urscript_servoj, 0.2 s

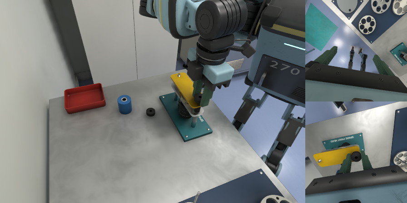R joints 135 43 -85 109 -75 100 -84, 467 -188 135, -1 0 -100, 48 88 0, 29. L joints 151 30 -95 95 -63 98 -114, 482 130 217, 0 0 -100, 0 -100 0, 110. Torso joints 364. Base. Camera 837 -53 491, -55 -44 -71, -63 77 1
servoj([2.3477, 0.7484, -1.4910, 1.8974, -1.3061, 1.7458, -1.4603]) # right
rq_move(189) # right
servoj([2.6354, 0.5281, -1.6595, 1.6570, -1.0921, 1.7134, -1.9979]) # left
rq_move(0) # left
set_torso([0.364])
set_base([0.000, 0.000, 0.0000])

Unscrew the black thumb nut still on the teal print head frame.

servoj([2.3257, 0.7471, -1.4627, 1.8953, -1.3244, 1.7612, -1.9654]) # right
rq_move(255) # right
servoj([2.6344, 0.5269, -1.6601, 1.6547, -1.0925, 1.7136, -1.9994]) # left
set_base([0.000, 0.000, 0.0002])
